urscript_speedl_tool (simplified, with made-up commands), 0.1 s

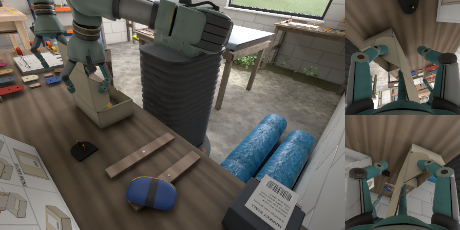R -390 257 637, 13 96 -26, 82 4 57, 73, tips 0 -44 147, 40 20 146, -37 23 147. L -242 258 490, -27 95 14, -57 -4 -82, 73, tips 0 45 146, 39 -20 147, -37 -24 146. Base. Camera 1242, 4 59 81, 100 -6 0

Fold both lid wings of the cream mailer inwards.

right: speedl(in_tool([-0.041, 0.053, 0.012, 0.03, -0.01, 0.38]), a=5)
right: rq_move(125)
right: set_thumb([0.000, 0.000, 0.000])
right: set_index([0.000, 0.000, 0.000])
right: set_middle([0.000, 0.000, 0.000])
left: speedl(in_tool([-0.043, -0.054, 0.013, -0.03, 0.01, -0.40]), a=5)
left: rq_move(124)
left: set_thumb([0.000, 0.000, 0.000])
left: set_index([0.000, 0.000, 0.000])
left: set_middle([0.000, 0.000, 0.000])
set_base([0.000, 0.000, 0.00])
